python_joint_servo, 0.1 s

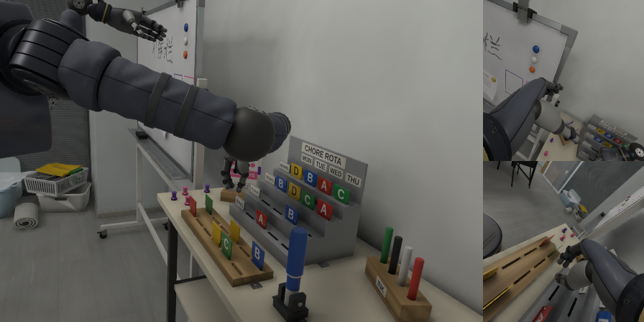R joints 60 54 -67 80 110 -66 -68, 547 -261 130, 1 6 -100, 15 99 6, 17, tips 15 31 124, 24 63 125, 7 63 125, -10 40 66, -21 38 59. L joints 62 23 -12 111 52 -87 72, 580 111 539, 25 -83 -49, -97 -20 -15, 96, tips 15 12 123, 21 -106 124, 4 -106 125, -13 -107 122, -28 -104 102. Torso joints 749. Base. Camera -267 -816 468, 81 53 -26, 56 -82 7
right.servo_j([1.039, 0.946, -1.163, 1.400, 1.928, -1.151, -1.189])
right.gripper.move(0.017)
right.move_thumb(0.015, 0.031, 0.124)
right.move_index(0.024, 0.063, 0.125)
right.move_middle(0.007, 0.063, 0.125)
right.move_ring(-0.010, 0.040, 0.066)
right.move_little(-0.021, 0.038, 0.059)
left.servo_j([1.075, 0.409, -0.204, 1.943, 0.914, -1.515, 1.265])
left.gripper.move(0.096)
left.move_thumb(0.015, 0.012, 0.123)
left.move_index(0.021, -0.106, 0.124)
left.move_middle(0.004, -0.106, 0.125)
left.move_ring(-0.013, -0.107, 0.122)
left.move_little(-0.028, -0.104, 0.102)
torso.move(0.749)
base.move(0.000, 0.000, 0.000)

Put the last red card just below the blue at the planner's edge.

right.servo_j([1.085, 0.819, -1.198, 1.306, 1.924, -1.341, -1.415])
right.gripper.move(0.018)
right.move_thumb(0.015, 0.030, 0.124)
right.move_little(-0.021, 0.039, 0.059)
left.servo_j([1.074, 0.409, -0.203, 1.943, 0.915, -1.514, 1.264])
